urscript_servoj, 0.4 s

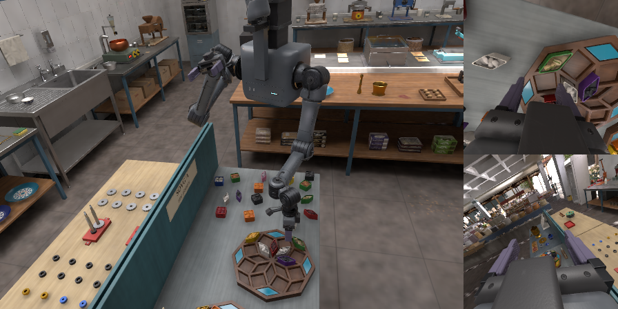R joints 55 1 -34 130 -2 -95 45, 502 -1 776, 95 30 -8, 27 -93 -26, 94. L joints 11 -1 6 79 68 -88 43, 442 347 76, 1 0 -100, 89 45 1, 65. Torso joints 603. Base. Camera 1296 796 1143, -63 -55 -55, -61 79 -8
servoj([0.9677, 0.0185, -0.5933, 2.2686, -0.0267, -1.6611, 0.7834]) # right
rq_move(0) # right
servoj([0.1952, -0.0111, 0.1026, 1.3749, 1.1839, -1.5413, 0.7515]) # left
rq_move(78) # left
set_torso([0.603])
set_base([0.000, 0.000, 0.0000])

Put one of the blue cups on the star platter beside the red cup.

servoj([0.9683, 0.0202, -0.5944, 2.2691, -0.0268, -1.6609, 0.7856]) # right
servoj([-0.0981, 0.0540, -0.1021, 1.6927, 1.2044, -1.6160, 0.9863]) # left
set_base([0.000, 0.000, 0.0001])
